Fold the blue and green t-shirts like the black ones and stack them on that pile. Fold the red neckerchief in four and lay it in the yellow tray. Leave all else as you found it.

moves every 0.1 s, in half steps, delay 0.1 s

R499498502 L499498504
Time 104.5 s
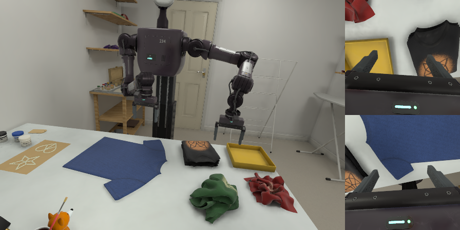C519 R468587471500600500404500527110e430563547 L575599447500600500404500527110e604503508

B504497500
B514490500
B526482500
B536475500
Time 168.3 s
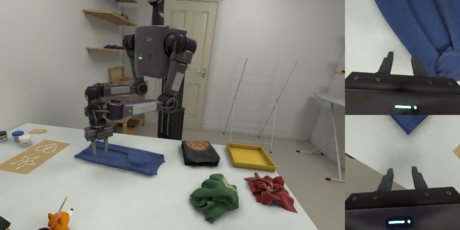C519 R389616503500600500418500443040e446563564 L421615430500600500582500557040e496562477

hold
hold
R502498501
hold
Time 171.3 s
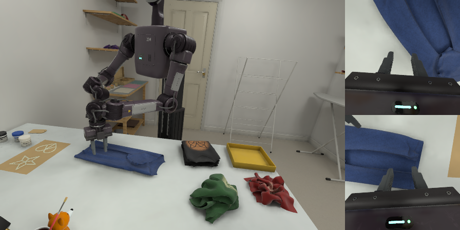C519 R403611466493595469400495506040e384547562 L421615431500600500582500557040e497562477

R487530548512522493500e470472502
R486522542510520494500e477478500
R489516532507516496500e483484502
R492512523505510497500e490490499
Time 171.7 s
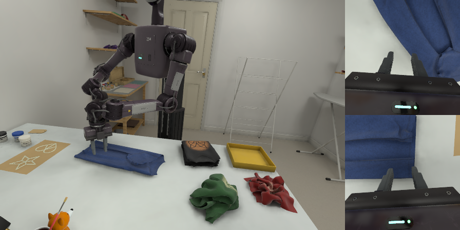C519 R400618476495597478403500523040e379542564 L421615431500600500582500557040e497563477

R494506513504506499500e494494498
hold
hold
R504498501
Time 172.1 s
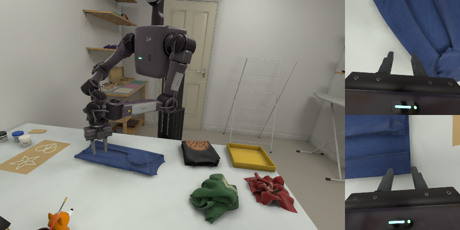C519 R398619478495598480404500527040e378541564 L421615431500600500582500557040e497562477

hold
L499500502500502500500
R502500501 L492502506500508500500
R502504501 L482504512502516501500
R502506501 L475508516502522501500
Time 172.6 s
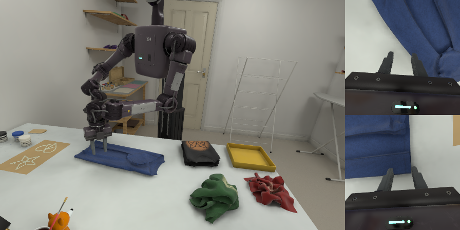C519 R399619478495598480404500527040e378541564 L420615431500600500583500555040e496562477

R502504501 L468508518502526501500
R502504501 L465510522504530501500
R502506501 L463510523504532501500
R502508501 L462512525504534501500
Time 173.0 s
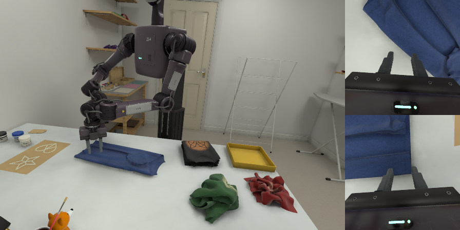C519 R399620478495598480404500526040e379541564 L413618435500600502593499538040e491561474

R500508500 L460512526504534501500
R501508502 L458512526503536503500
R501508502 L458512524503536503500
R502506501 L460512524504534501500
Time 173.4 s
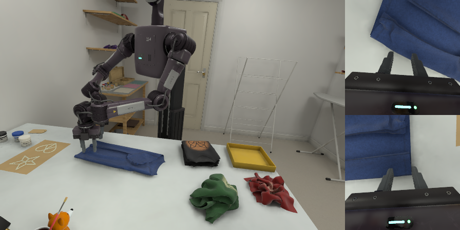C519 R399623479495598480404500526040e379542564 L402621441501600505600499508040e482556469

R502506501 L463510523504532501500
R502506501 L468508520504528501500
R502506501 L472508519504526501500
R504504501 L475506516501522502500
